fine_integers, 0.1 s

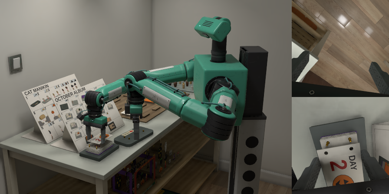R 655 122 84, 0 1 -100, 86 -52 0, 73. L 457 407 252, 0 0 -100, 0 100 0, 110. Base. Camera 453 1839 876, -2 -95 -32, -100 2 0
65531,12158,8384,-27321,-15421,-110,7320,45733,40688,25158,-1,-31399,29,11000,0,0,0

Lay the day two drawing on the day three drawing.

65537,12012,8371,-27318,-15421,-103,6932,45738,40704,25145,2,-31402,14,11000,8,1,-2
